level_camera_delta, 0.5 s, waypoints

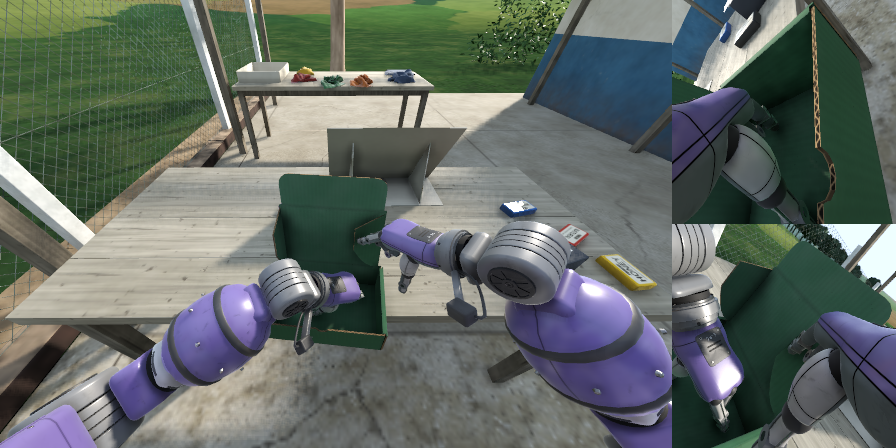R 89 350 265, -21 95 24, -62 -32 72, 72, tips 15 -12 123, 16 107 123, 6 44 74, -10 41 66. L 6 499 259, -10 96 25, -93 0 -38, 73, tips 15 13 123, 15 -107 123, 6 -43 75, -10 -40 66. Base. Head 0 43. Camera 1291, 0 68 73, 100 0 0

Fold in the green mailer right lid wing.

R496503521499502499501t500500500i498502499r500500500 L499506499499500500485t504495502i502502501m500500500r500500499 B500500500
